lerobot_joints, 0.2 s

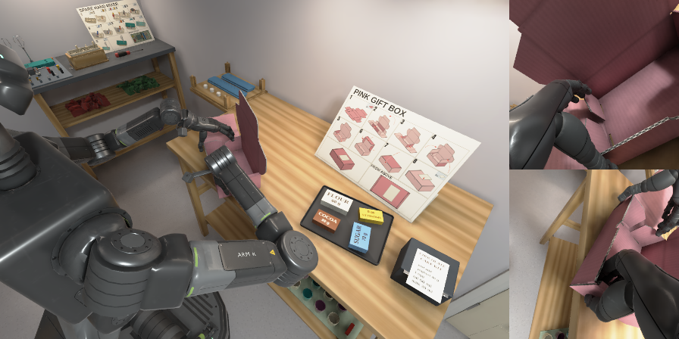R joints 57 35 -67 118 49 -80 16, 405 -64 850, 2 -22 -98, 58 80 -17, 3, tips 15 37 122, 21 55 124, 5 55 123, -12 56 120, -28 56 109. L joints 44 30 -39 101 44 -67 7, 545 99 885, 15 -11 -98, -79 58 -19, 96, tips 15 18 119, 21 -112 120, 4 -116 121, -12 -112 119, -28 -104 103. Torso joints 275. Base. Camera 12 -473 1530, 56 41 -72, 58 -81 0
{"right_j1.pos": 57.0, "right_j2.pos": 34.5, "right_j3.pos": -66.6, "right_j4.pos": 117.7, "right_j5.pos": 48.7, "right_j6.pos": -80.0, "right_j7.pos": 16.3, "right_grip.pos": 4, "right_thumb_x.pos": 15.1, "right_thumb_y.pos": 36.8, "right_thumb_z.pos": 122.3, "right_index_x.pos": 20.7, "right_index_y.pos": 55.0, "right_index_z.pos": 123.5, "right_middle_x.pos": 4.6, "right_middle_y.pos": 55.3, "right_middle_z.pos": 123.0, "right_ring_x.pos": -12.4, "right_ring_y.pos": 55.8, "right_ring_z.pos": 120.1, "right_little_x.pos": -27.6, "right_little_y.pos": 55.9, "right_little_z.pos": 108.8, "left_j1.pos": 44.5, "left_j2.pos": 29.6, "left_j3.pos": -38.7, "left_j4.pos": 101.2, "left_j5.pos": 44.1, "left_j6.pos": -66.7, "left_j7.pos": 7.4, "left_grip.pos": 100, "left_thumb_x.pos": 15.1, "left_thumb_y.pos": 18.3, "left_thumb_z.pos": 119.4, "left_index_x.pos": 20.8, "left_index_y.pos": -111.9, "left_index_z.pos": 120.5, "left_middle_x.pos": 3.7, "left_middle_y.pos": -115.7, "left_middle_z.pos": 121.2, "left_ring_x.pos": -12.1, "left_ring_y.pos": -112.2, "left_ring_z.pos": 119.0, "left_little_x.pos": -27.5, "left_little_y.pos": -103.8, "left_little_z.pos": 102.5, "t1.pos": 275.1, "forward.pos": 0.0, "left.pos": 0.0, "turn_left.pos": 0.0}

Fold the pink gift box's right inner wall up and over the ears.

{"right_j1.pos": 54.1, "right_j2.pos": 37.3, "right_j3.pos": -66.1, "right_j4.pos": 119.7, "right_j5.pos": 46.3, "right_j6.pos": -75.4, "right_j7.pos": 16.5, "right_grip.pos": 0, "right_thumb_x.pos": 19.0, "right_thumb_y.pos": 65.3, "right_thumb_z.pos": 108.9, "right_index_x.pos": 20.1, "right_index_y.pos": 42.1, "right_index_z.pos": 117.8, "right_middle_x.pos": 4.8, "right_middle_y.pos": 49.7, "right_middle_z.pos": 121.3, "right_ring_x.pos": -12.3, "right_ring_y.pos": 54.9, "right_ring_z.pos": 119.9, "right_little_x.pos": -27.6, "right_little_y.pos": 55.8, "right_little_z.pos": 108.7, "left_j1.pos": 47.6, "left_j2.pos": 30.2, "left_j3.pos": -38.3, "left_j4.pos": 102.8, "left_j5.pos": 47.9, "left_j6.pos": -72.8, "left_j7.pos": 7.8, "left_grip.pos": 100, "left_thumb_x.pos": 15.0, "left_thumb_y.pos": 13.8, "left_thumb_z.pos": 122.5, "left_index_x.pos": 20.8, "left_index_y.pos": -107.6, "left_index_z.pos": 123.5, "left_middle_x.pos": 3.9, "left_middle_y.pos": -106.7, "left_middle_z.pos": 125.1, "left_ring_x.pos": -12.1, "left_ring_y.pos": -106.2, "left_ring_z.pos": 121.4, "left_little_x.pos": -27.9, "left_little_y.pos": -99.6, "left_little_z.pos": 104.9, "t1.pos": 274.1, "forward.pos": -0.1, "left.pos": 0.0, "turn_left.pos": 0.0}
